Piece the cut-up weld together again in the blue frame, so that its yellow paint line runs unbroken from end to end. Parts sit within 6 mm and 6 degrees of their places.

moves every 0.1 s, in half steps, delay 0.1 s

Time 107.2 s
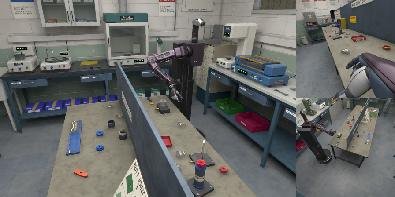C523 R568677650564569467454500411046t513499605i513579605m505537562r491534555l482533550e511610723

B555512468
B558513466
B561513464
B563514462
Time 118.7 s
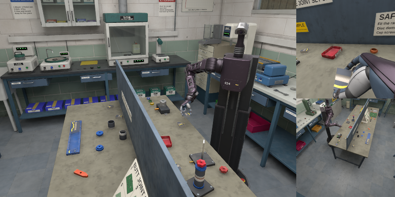C523 R568677593512570430402500482032t513508605i513569606m505538553r492535547l482535543e590620693

B442454500
B442454500
B444455499
B445456500
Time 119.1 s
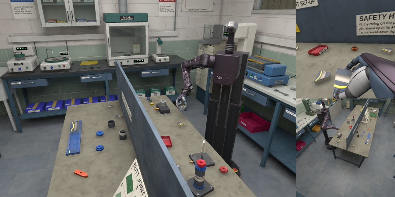C523 R564677625512570430402500482032t513508605i513569606m505538553r492535547l482535543e586620725

B446457500
B447459500
B451461499
B453463499
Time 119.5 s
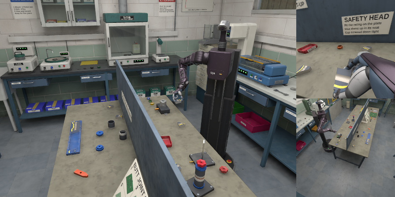C523 R561677654512570430402500482032t513508605i513569606m505538553r492535547l482535543e583620753

B457466500
B460468500
B464471500
B467474500
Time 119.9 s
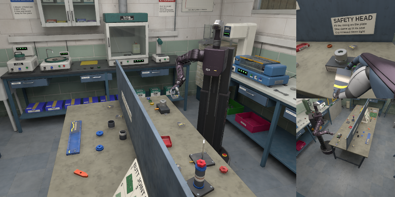C523 R558677678512570430402500483032t513508605i513569606m505538553r492535547l482535543e580620776

B471477500
B476481500
B481485500
B485488500
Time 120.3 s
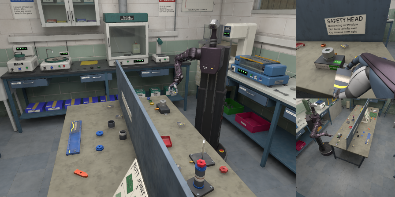C523 R556677693512570430402500483032t513508605i513569606m505538553r492535547l482535543e579620789

B490492500
B495496500
B497497501
B495492504
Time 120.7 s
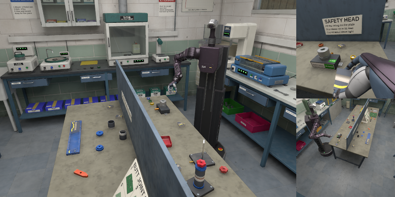C523 R556677697512570430402500482032t513508605i513569606m505538553r492535547l482535543e578620793

B490485509
B485476515
B480468520
B476461524
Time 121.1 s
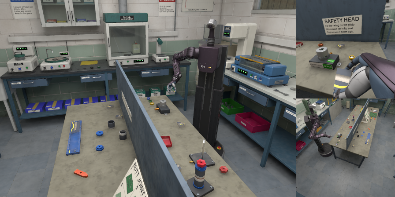C523 R553677702514570430402500479032t513508605i513569606m505538553r492535547l482535543e570620800

B472456527
B469450530
B467446533
B465442535
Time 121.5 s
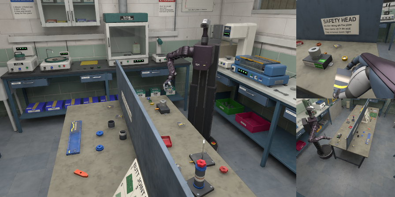C523 R544677715520570432404500471032t513508605i513569606m505538553r492535547l482535543e552620815

B464441536
B464441536
B465442536
B466444535
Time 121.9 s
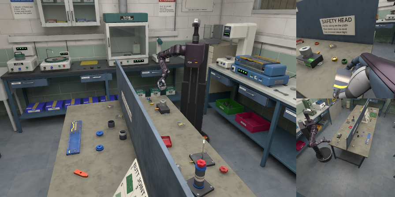C523 R530677731528570434408500461032t513508605i513569606m505538553r492535547l482535543e528620831

B467446533
B469450530
B472454528
B477462524
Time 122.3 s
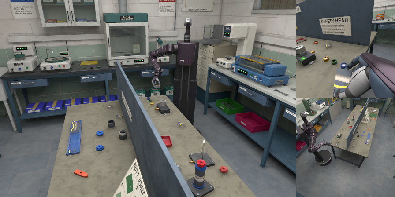C523 R517677743534570437412500452032t513508605i513569606m505538553r492535547l482535543e506620842

B481468519
B485476514
B489484510
B495493505
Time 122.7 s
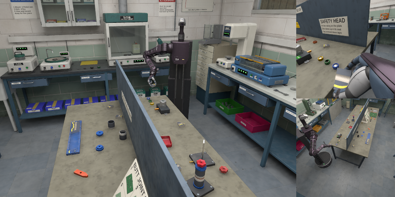C523 R509677749537570439415500448032t513508605i513569606m505538553r492535547l482535543e495620847

B498496503
B498491505
B496483511
B495474516
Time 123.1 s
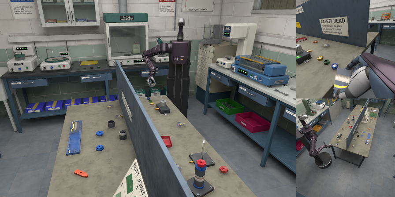C523 R508677749538570440416499446032t513508605i513569606m505538553r492535547l482535543e490620847

B493466520
B491459524
B490454528
B490449532
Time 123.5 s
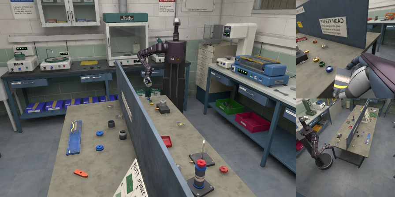C523 R496677751542570442419500441032t513508605i513569606m505538553r492535547l482535543e472620847

B489445534
B489443535
B488441536
B488440537
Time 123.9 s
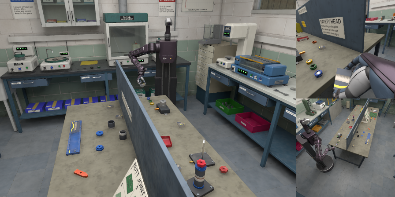C523 R479677751548570447426500433032t513508605i513569606m505538553r492535547l482535543e444620843

B488442536
B489444534
B490448532
B491452530
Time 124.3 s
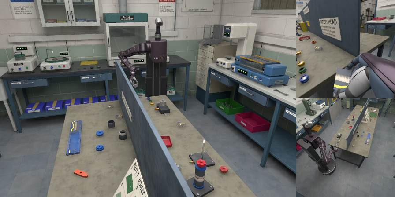C523 R461677749553570452433500426032t513508605i513569606m505538553r492535547l482535543e418620837

B491457527
B492464522
B494471517
B496479513
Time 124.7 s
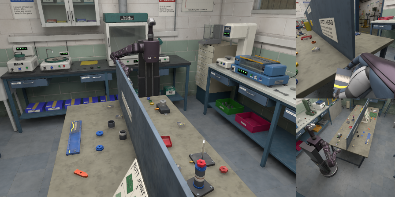C523 R449677746557570456439500421032t513508605i513569606m505538553r492535547l482535543e400620831

B497487508
hold
B499497501
B499493503
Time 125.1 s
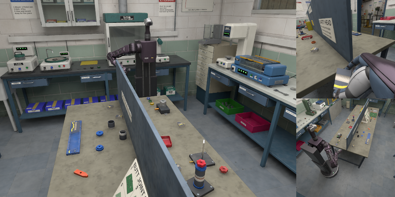C523 R446677745557570458441500419032t513508605i513569606m505538553r492535547l482535543e396620830

B497487505
R494502498501500498500 B496481507
B495476508
B495471510
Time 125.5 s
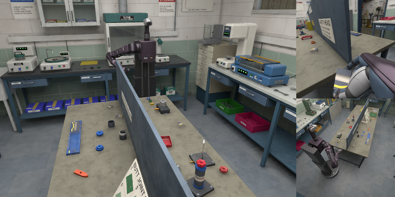C523 R441677744558570459442500419032t513508605i513569606m505538553r492535547l482535543e388620828

B494467512
B493463513
B492459515
B491455516
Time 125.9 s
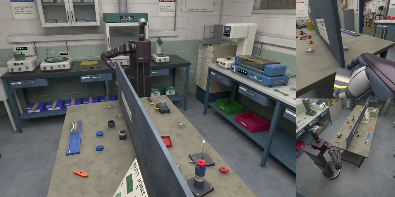C523 R429677742560570461445500416032t513508605i513569606m505538553r492535547l482535543e372620823

B490451518
B490447519
B490445519
B489442520
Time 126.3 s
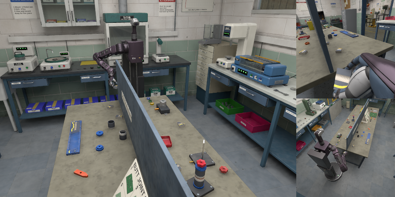C523 R411677738562570464450500414032t513508605i513569606m505538553r492535547l482535543e350620816

B489441521
R503498500 B489439522
B489438522
B488438522
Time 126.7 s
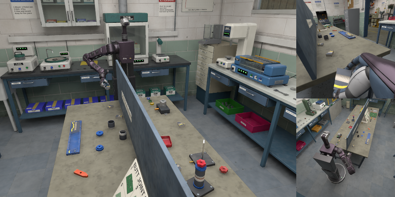C523 R391677731564570468455500411032t513508605i513569606m505538553r492535547l482535543e324620805

B488437523
B488437523
B489437522
B489439522
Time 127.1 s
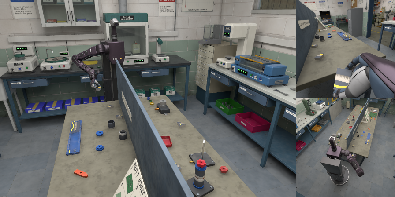C523 R369677724566570473461500408032t513508605i513569606m505538553r492535547l482535543e298620793

B489441521
B489443521
B490444520
B490448519
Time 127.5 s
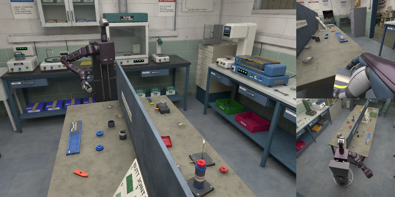C523 R350677715568570477467500405032t513508605i513569606m505538553r492535547l482535543e275620779

B491450517
B491454516
B492458515
B492462514
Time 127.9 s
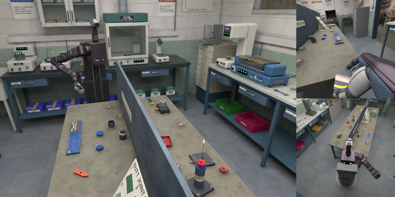C523 R334677707569570480472500404032t513508605i513569606m505538553r492535547l482535543e257620768

B494466512
B494471510
B495477508
B496481507
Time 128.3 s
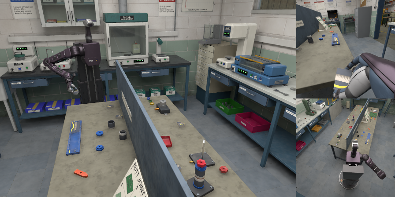C523 R324677701569570483476500403032t513508605i513569606m505538553r492535547l482535543e245620760

B498486505
B498491503
hold
B500498502
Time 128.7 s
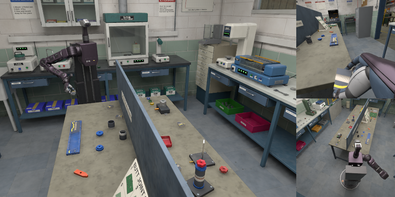C523 R320677699570570484477500403032t513508605i513569606m505538553r492535547l482535543e242620757

B500496505
B498491508
B497487511
B497483514
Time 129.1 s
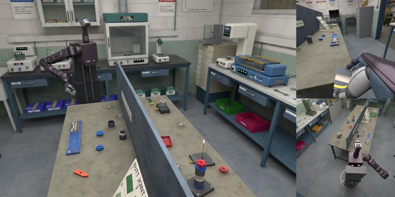C523 R320677698570570485479500402032t513508605i513569606m505538553r492535547l482535543e239620754

B496480517
B496477520
B495473524
B495470526
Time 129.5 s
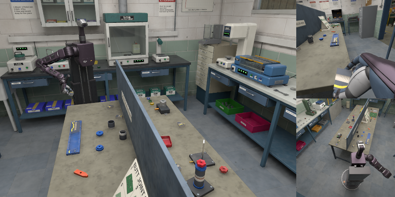C523 R317677693571570489484500401032t513508605i513569606m505538553r492535547l482535543e233620744

Rt503521497i501480496r499501500 B494466530
B494464532
B493461535
B493457537
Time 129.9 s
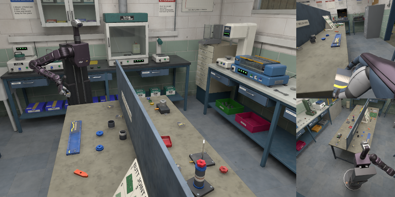C523 R312677685571570495493500400032t514508605i511569605m505538553r491536547l482535543e223620727

B493455539
B492452542
B492450544
Rt500521497i503481497 B492448546
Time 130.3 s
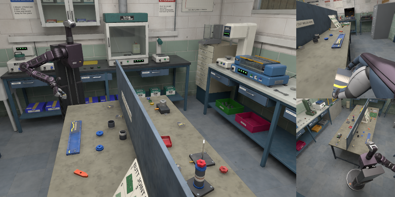C523 R307677673571570504505500400032t514508605i511569605m505538553r491536547l482535543e213620704

B492446547
B491443550
B491441552
B491440553
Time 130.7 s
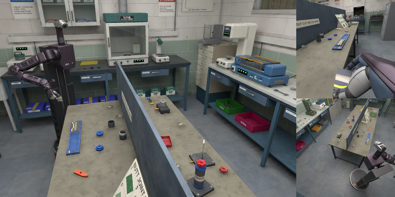C523 R303677659570570514520500402032t513508605i512569605m505538553r491536547l482535543e205620676

B490438554
B490437555
B490436556
B491436556
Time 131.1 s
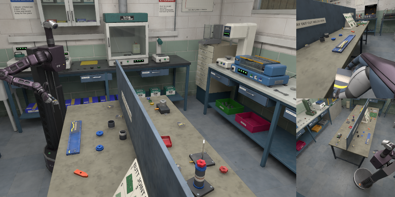C523 R300677643567570525535500406032t513508605i512569605m505538553r491536547l482535543e202620643

B491435557
B491435556
B490434557
B490435557
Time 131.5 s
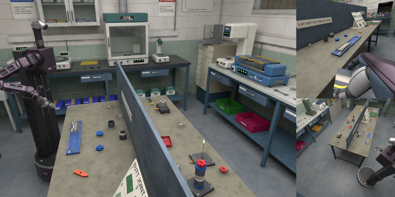C523 R301677625562570536551500414032t513508605i512569605m505538553r491536547l482535543e204620608

B490436556
B490436556
B490436557
Rt500521497i503480497 B491437555
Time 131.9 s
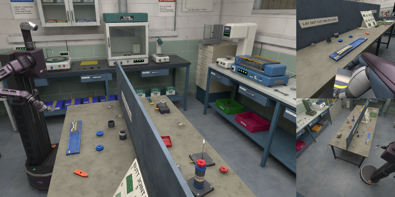C523 R304677608554570546565500424032t513508605i512569605m505538553r491536547l482535543e211620575

B491439553
B491439553
B491442551
B491443550
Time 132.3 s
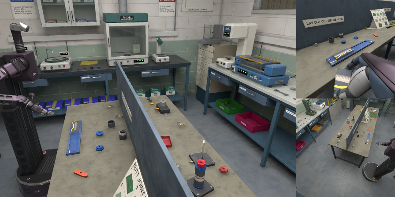C523 R310677592546570554576500435032t511509605i513569605m505538553r491536547l482535543e224620546

B491445549
Rt503521497 B492447547
B492449544
B492451542
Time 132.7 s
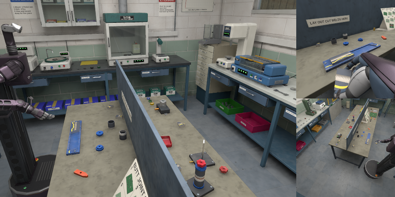C523 R317677580538570561584500446032t511509605i513569605m505538553r491536547l482535543e238620521

B492454540
B493457538
Rt504521497 B494460535
B494464532
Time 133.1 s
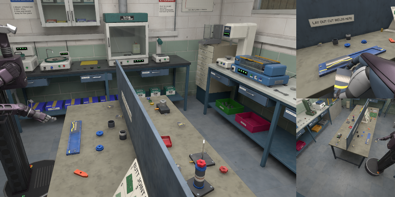C523 R325677570531570565590500457032t511509605i513569605m505538553r491536547l482535543e252620503

B494466530
B494469527
B495472524
B496477520
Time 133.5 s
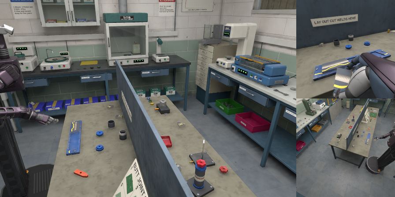C523 R331677564525570567594500465032t513508605i513569605m505538553r491536547l482535543e264620491

B496480517
B497484514
B498487512
B498491509
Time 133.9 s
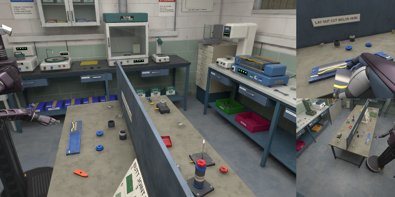C523 R335677560522570568595500470032t513508605i513569605m505538553r491536547l482535543e271620485

B499495505
hold
hold
hold
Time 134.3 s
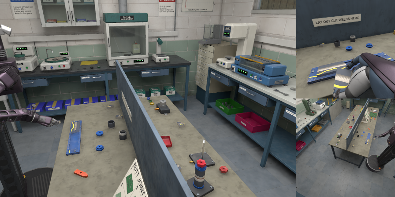C523 R336677559521570568596500471032t513508605i513569605m505538553r491536547l482535543e272620484

hold
hold
hold
R504500505500498500500
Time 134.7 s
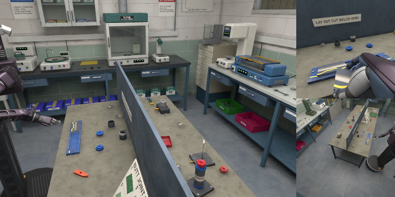C523 R336677559521570568596500471032t513508605i513569605m505538553r491536547l482535543e272620484

R511502508500494500500
R523506510499488502500e552490491
R535508514500482503500e578482489
R546510515500476503500e602472492
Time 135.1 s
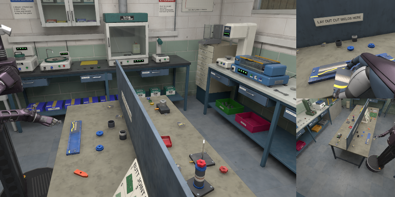C523 R338678561516570569597501476032t513508605i513569605m505538553r491536547l482535543e281618483

R555512514500472503500e615462497
R566512510499464504500e622454507
R579512502499458504500e616454515
R587506491499460504500e588468519
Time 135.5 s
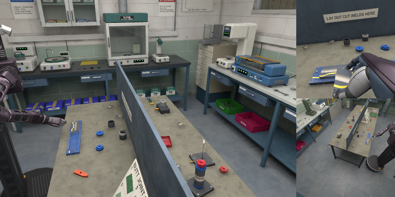C523 R350680563499570572600503498032t513508605i513569605m505538553r491536547l482535543e305610484

R581502479498466506500
R568496474496476505500
R553490473498482503500
R543490477499488502500e501522506
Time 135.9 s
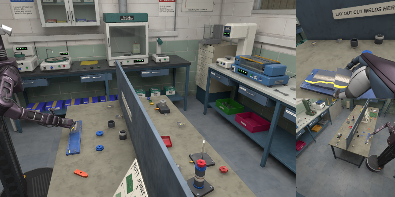C523 R365681558481570569598507520032t513508605i513569605m505538553r491536547l482535543e312610487

R530492483499494502500e495522504
R516494492e496514502
Re499506502
R500498500500500500500
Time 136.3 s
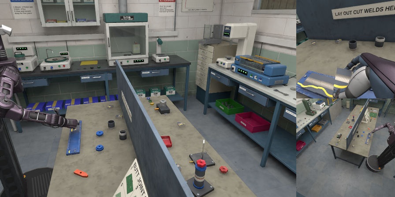C523 R370680555477570567597508524032t513508605i513569605m505538553r491536547l482535543e311612487

hold
R499498502
hold
R498512503
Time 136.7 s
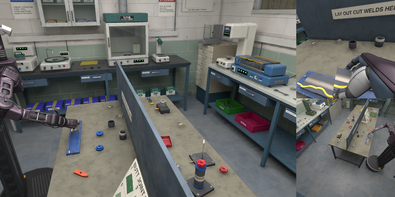C523 R370680555477570567597508525032t513508605i513569605m505538553r491536547l482535543e311613487

R498532503498498499500
R499546502
R499548502
R499540502
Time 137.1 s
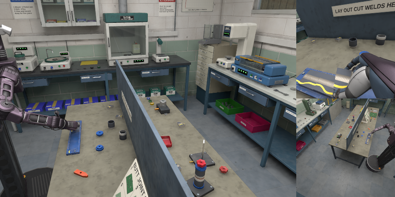C523 R370686555477571567596508525032t513508605i513569605m505538553r491536547l482535543e310621490

R499530502e496530512
R499518502e500516507
R498510503e499508504
Re500504503
